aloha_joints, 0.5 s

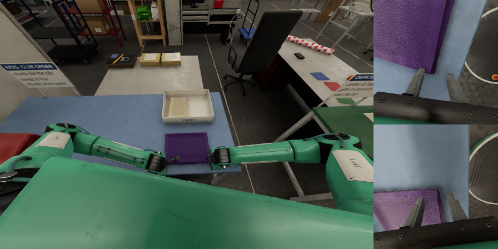R joints 62 32 -115 115 -146 62 -1, 400 -85 37, 21 13 -97, -95 -22 -24, 45. L joints 45 47 -105 126 19 -76 21, 326 178 40, 25 0 -97, -93 -27 -25, 45. Torso joints 803. Base. Head 10 55. Camera 126 13 783, 56 10 -82, 17 -98 0
[0.783, 0.822, -1.830, 2.202, 0.337, -1.319, 0.369, 0.41, 1.086, 0.565, -2.008, 2.000, -2.553, 1.082, -0.018, 0.41, 0.803, 0.000, 0.000, 0.000, 0.176, 0.958]

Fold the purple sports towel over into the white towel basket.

[0.807, 0.860, -1.815, 2.251, 0.451, -1.300, 0.327, 0.41, 1.120, 0.586, -2.007, 2.044, -2.422, 1.103, -0.067, 0.41, 0.803, 0.000, 0.000, 0.000, 0.175, 0.958]
